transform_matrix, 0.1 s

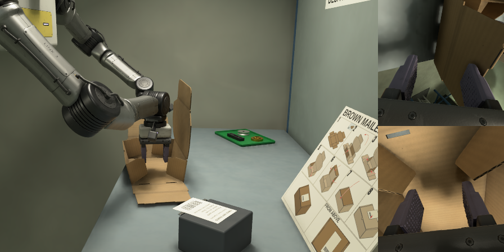R 390 114 880, -1 0 -100, -97 -24 1, 56. L 331 354 927, 17 -70 -69, 17 -67 72, 62. Base. Camera 549 -1072 1253, -4 97 -22, 100 5 2
right matrix: 0.243 -0.970 -0.007 0.390 -0.970 -0.243 0.002 0.114 -0.004 0.006 -1.000 0.880; gripper: 0.056
left matrix: 0.971 0.166 0.174 0.331 0.241 -0.670 -0.702 0.354 0.000 0.724 -0.690 0.927; gripper: 0.062
base: 0.000 0.000 0.000

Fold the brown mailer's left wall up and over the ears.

right matrix: 0.243 -0.970 -0.001 0.390 -0.970 -0.243 0.006 0.115 -0.006 -0.001 -1.000 0.880
left matrix: 0.971 0.169 0.171 0.339 0.241 -0.684 -0.689 0.324 0.001 0.710 -0.704 0.927
